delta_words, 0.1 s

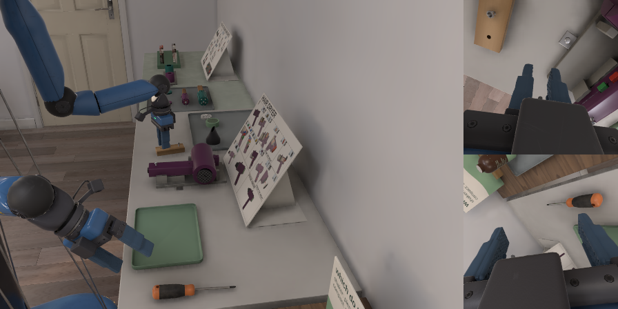R -198 588 626, 69 72 10, -72 65 24, 94. L -244 716 1354, 0 100 -1, 52 -1 -86, 22. Base. Camera 802, 0 49 87, 100 -1 0

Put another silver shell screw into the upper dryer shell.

R right 0 L right 3 down 12 away 50 ccw 10 B500500500
